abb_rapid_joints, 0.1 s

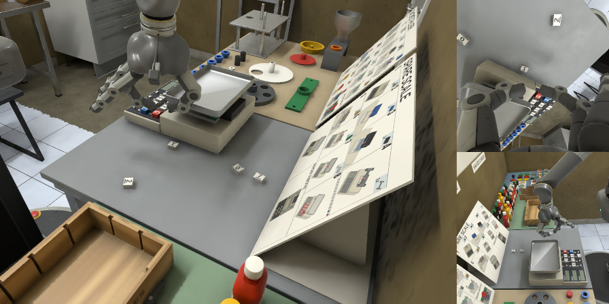R joints -62 30 -41 113 16 62 134, 456 258 117, -12 8 -99, -85 -53 6, 24, tips 0 -25 158, 30 124 157, 0 22 160, -30 124 157. Torso joints 768. Camera 847 -178 470, -35 69 -63, 86 50 7
MoveAbsJ [-62.4,29.6,-40.5,113.0,15.8,62.3,134.5], vmax, fine, tool0;
g_MoveTo 24.2;
Set_thumb [0.0,-25.3,157.9];
Set_index [30.3,124.3,157.0];
Set_middle [0.0,22.2,160.0];
Set_ring [-30.3,124.4,157.3];
Set_torso [767.9];

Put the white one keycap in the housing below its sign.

MoveAbsJ [-60.9,33.6,-40.6,113.9,25.5,58.6,141.2], vmax, fine, tool0;
g_MoveTo 24.3;
Set_thumb [0.0,-25.1,158.0];
Set_index [30.3,124.2,157.0];
Set_middle [0.0,22.3,159.9];
